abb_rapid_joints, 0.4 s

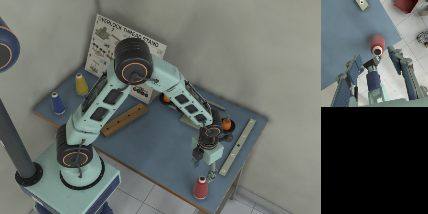R joints 44 28 -5 118 5 34 -34, 312 -311 919, 0 1 -100, -33 -95 -1, 64. Torso joints 396. Base. Camera -353 -582 2083, 54 37 -75, 56 -83 -1
MoveAbsJ [43.6,28.3,-5.3,118.3,5.5,34.1,-33.9], vmax, fine, tool0;
g_MoveTo 64.5;
Set_torso [396.1];
Set_base [0.0,0.0,0.0];

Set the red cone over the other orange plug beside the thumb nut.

MoveAbsJ [43.6,28.4,-6.0,118.3,5.0,33.9,-33.7], vmax, fine, tool0;
Set_base [0.1,0.0,0.0];
